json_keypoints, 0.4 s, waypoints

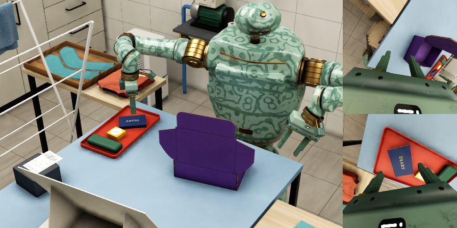R 359 -413 92, 0 0 -100, 87 50 0, 93. L 505 239 152, 21 -41 -89, 21 -86 45, 49. Base. Camera 1925 470 1186, -77 -35 -54, -40 92 -2
{"right": {"points": [359.7, -413.5, 211.9, 310.2, -441.5, 92.1, 408.1, -385.2, 91.7]}, "left": {"points": [480.5, 289.0, 258.0, 512.7, 209.2, 167.4, 497.9, 269.2, 135.9]}, "base": [0.0, 0.0, 0.000]}

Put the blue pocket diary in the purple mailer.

{"right": {"points": [368.4, -419.2, 137.2, 318.4, -446.0, 17.3, 417.2, -391.1, 17.1]}, "left": {"points": [480.5, 288.8, 257.9, 512.7, 209.2, 167.2, 497.8, 269.2, 135.8]}, "base": [-0.1, 0.0, 0.000]}
